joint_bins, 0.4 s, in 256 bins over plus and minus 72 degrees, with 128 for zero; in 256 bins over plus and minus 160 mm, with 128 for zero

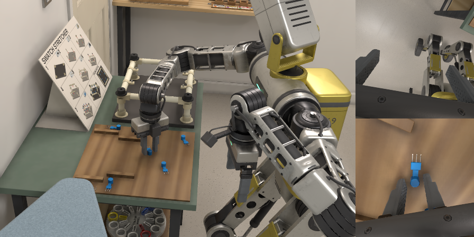R joints 72 33 -81 104 -105 93 135, 416 -107 26, 0 0 -100, -91 -41 1, 28. L joints 89 84 -53 139 119 -112 61, 239 295 223, 0 0 -100, 0 -100 0, 110. Torso joints 349. Base. Camera 508 1121 920, -12 -84 -53, -99 11 5

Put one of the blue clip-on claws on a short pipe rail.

128 128 128 128 128 128 128 1 128 128 128 128 128 128 128 255 128 128 128 128
